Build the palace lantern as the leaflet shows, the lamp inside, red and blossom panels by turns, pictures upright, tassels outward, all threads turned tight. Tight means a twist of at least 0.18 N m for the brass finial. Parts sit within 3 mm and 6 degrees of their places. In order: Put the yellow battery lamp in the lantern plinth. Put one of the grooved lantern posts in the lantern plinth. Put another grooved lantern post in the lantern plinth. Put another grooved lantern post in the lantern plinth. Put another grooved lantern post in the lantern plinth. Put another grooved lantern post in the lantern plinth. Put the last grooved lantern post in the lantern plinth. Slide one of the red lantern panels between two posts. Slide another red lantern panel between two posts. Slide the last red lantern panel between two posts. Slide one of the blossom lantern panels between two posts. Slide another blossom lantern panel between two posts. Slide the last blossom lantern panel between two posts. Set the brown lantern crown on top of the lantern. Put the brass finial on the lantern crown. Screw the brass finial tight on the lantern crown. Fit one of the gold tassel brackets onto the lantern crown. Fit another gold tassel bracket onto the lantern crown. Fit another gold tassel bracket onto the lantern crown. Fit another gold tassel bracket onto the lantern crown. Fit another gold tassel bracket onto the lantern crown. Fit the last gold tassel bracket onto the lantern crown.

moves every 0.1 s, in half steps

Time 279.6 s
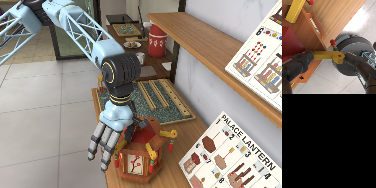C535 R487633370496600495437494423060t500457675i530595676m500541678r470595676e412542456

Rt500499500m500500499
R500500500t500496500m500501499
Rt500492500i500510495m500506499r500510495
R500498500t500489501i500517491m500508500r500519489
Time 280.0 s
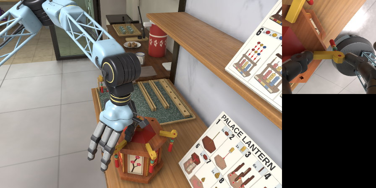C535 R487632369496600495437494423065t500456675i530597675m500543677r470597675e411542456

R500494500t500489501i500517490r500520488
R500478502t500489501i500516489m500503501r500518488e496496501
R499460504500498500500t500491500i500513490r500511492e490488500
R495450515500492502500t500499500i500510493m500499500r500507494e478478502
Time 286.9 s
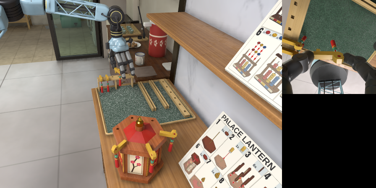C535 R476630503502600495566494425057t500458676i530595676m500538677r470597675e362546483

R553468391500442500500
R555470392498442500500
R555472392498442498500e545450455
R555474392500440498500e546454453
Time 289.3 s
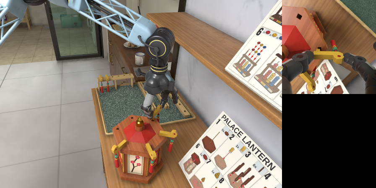C535 R521627411504600505563494577057t500458676i530595676m500538677r470595676e412520433

R500500500
hold
R500504502500500498500
R501508504
R501508504498500498500
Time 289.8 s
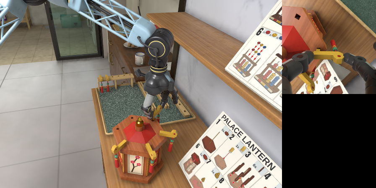C535 R521628411505600504563494577057t500458676i530595676m500538677r470595676e412520434

R500508502
R500506500
R500506498
R500506498
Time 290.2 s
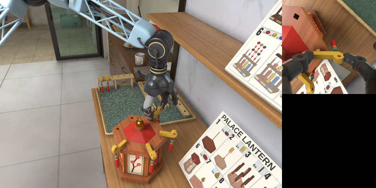C535 R521629411505600504563494577057t500458676i530595676m500538677r470595676e412521435

R500506500
hold
hold
hold
R500510500
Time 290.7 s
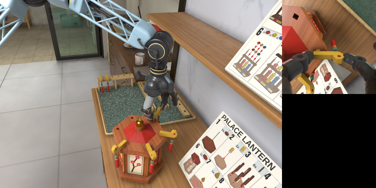C535 R521630411505600504563494577057t500458676i530595676m500538677r470595676e412521435

R500520500
R500520500
R500512500
hold
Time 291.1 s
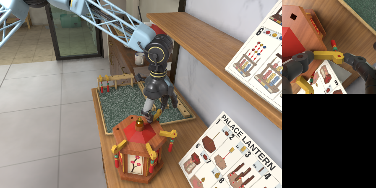C535 R521633411505600504563494577057t500458675i530595676m500538677r470595676e413522435

hold
R500504500t500523494m500467490
R498502500t500508499m500488498
R498500500t500499500m500500501
hold
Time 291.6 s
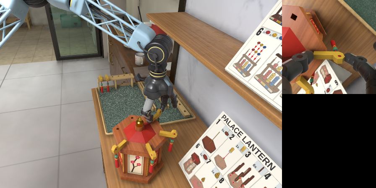C535 R521632411505600504563494577061t500457675i530595676m500540678r470595676e413522435

Rt500499500m500499500
Rt500499500m500499499
R500500500t500496500m500501499
Rt500492500i500510495m500507499r500510495
R500498500t500489501i500519489m500509500r500517491
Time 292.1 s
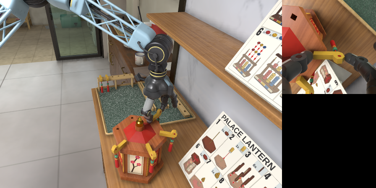C535 R521632411505600503563494577063t500456675i530595676m500542678r470595676e413522435

R500492500t500489500i500520488m500506500r500517490
R500476498t500489500i500517488r500516489
R498460500t500492500i500511492r500514490e487488498
R494452509502506500500t500501500i500508494r500510492e482486503
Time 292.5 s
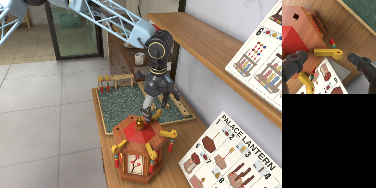C535 R521628411505600504563494577082t500444675i530620661m500549678r470619662e411520434

R488456523502512502500t500505500r500506495
R483472538500520502500
R474488556500528502500
R461502578502538502500e458502548
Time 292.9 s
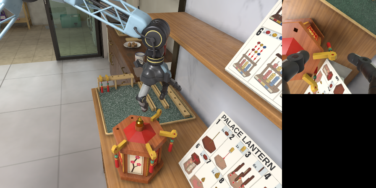C535 R518622419505600504574494567077t500448676i530624657m500549678r470625657e406518438

R452506592502546502500i500500499e448506558
R444510606503552504500e441510564
R443512610503554504500i500502498e438512562
R443512612504554501500e434514563
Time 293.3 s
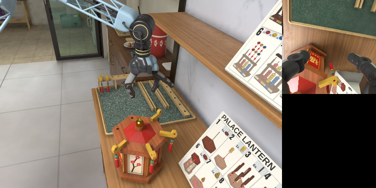C535 R507623440505600505593494536077t500449676i530621661m500549678r470625657e393520450

R441514610504554501500e432518561
R439514611502556502500e430522560
R441514608502556502500e430526560
R440516607502556500500e428532560
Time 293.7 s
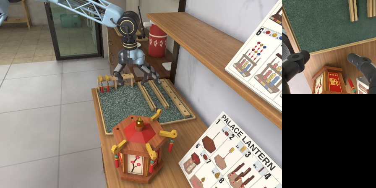C535 R494626463507600504600494496077t500449676i530623658m500549678r470625657e379524463

R438518607500556500500e428538560
R436518607498556500500e429544558
R438518607498558502500e433548555
R436518605498558502500e438554552
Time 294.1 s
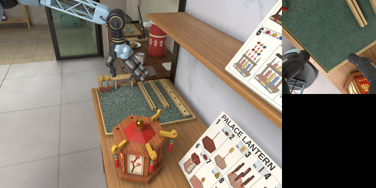C535 R481630485508600501589493456077t500449676i530623658m500549678r470625657e363533475

R436520603498558502500e442556547
R436522603496558503500e449558542
R438522603496558503500e458558538
R439522599499558504500e463556533
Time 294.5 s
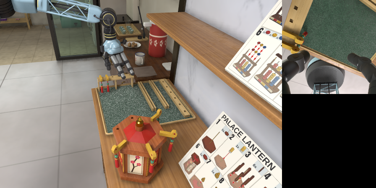C535 R467634507506600495563493423077t500449676i530623658m500549678r470625657e352546485

R442524592501556504500
R451532576500548502500
R464540557500536502500
R478546535502522502500e490534514
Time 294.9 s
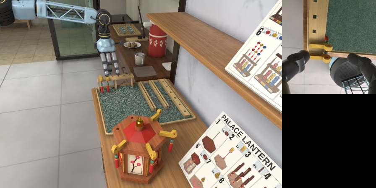C535 R457640523502600493533493406077t500449676i530623658m500549678r470625657e347555490

R491544516502510500500
R499528504
hold
hold
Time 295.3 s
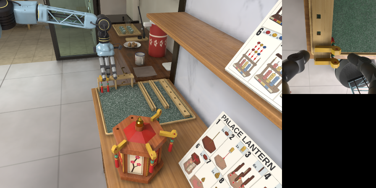C535 R455647525502600494528493404077t500449676i530623658m500549678r470625657e346559491

R500498498
R500502498
R500514498
R502530498500500502500
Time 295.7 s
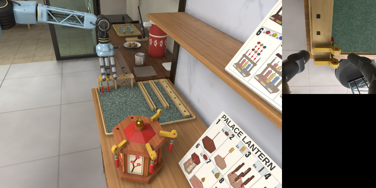C535 R455647525502600494528494404077t500449676i530623658m500549678r470625657e346559491

R502538498
R500536498
R498522498e497518507
Re497512505
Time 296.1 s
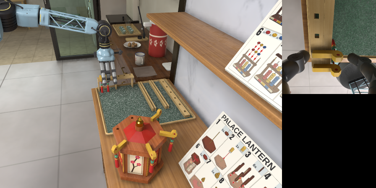C535 R455654525501600494528494404077t500449676i530623658m500549678r470625657e347563492

R500502500
hold
R500500500t500502500i500502498m500498500
Rt500505500m500495500
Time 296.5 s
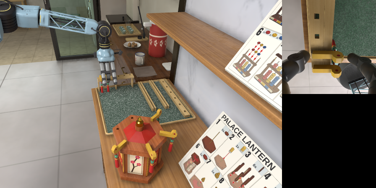C535 R455655525501600494528494404075t500450676i530623659m500548678r470625657e346563493

Rt500509500m500491500
Rt500511500i500502498m500489500
Rt500512500m500489500
Rt500505499i500501499m500492499r500498502
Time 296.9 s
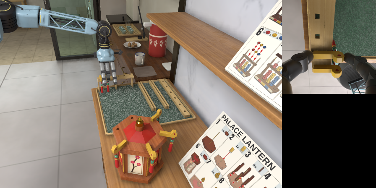C535 R455655525501600494528494404060t500456676i530622659m500540678r470625657e346563493

Rt500515497i500498501m500477494r500494505
Rt500526493i500495504m500462486r500493506
Rt500528492i500493505m500460485r500492506
Rt500532491i500495504m500458485r500492506
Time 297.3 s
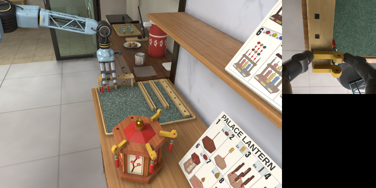C535 R455655525501600494528494404057t500457676i530611668m500537677r470616664e346563492

Ri500497502r500492506
Ri500499501r500492505
Rr500492505
Ri500497502r500492505
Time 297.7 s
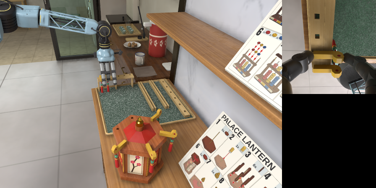C535 R455655525501600494528494404057t500457676i530609669m500537677r470606670e346563492

R500496498i500498501r500492505
R500480498
R502460498i500499501r500496502
R504438489i500496502
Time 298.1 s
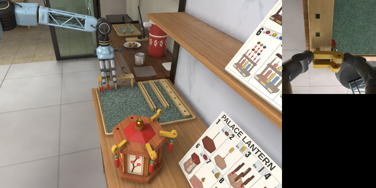C535 R455651525501600494528494404057t500457676i530607671m500537677r470600675e346561492

R506428479498504500500i500497502e498468488
R509428458498514500500r500498500
R510440435500526500500i500498501
R513448406500540500500i500500499r500497501e497464484
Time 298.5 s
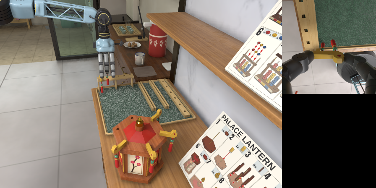C535 R457635514501600494515494401057t500458676i530603673m500538677r470597675e346553489

R514454386498550502500e500474488
R514460377498556502500i500498501r500498501e504478489
R513464374498558500500i500494503e508478488
R513466372498560500500e512482490
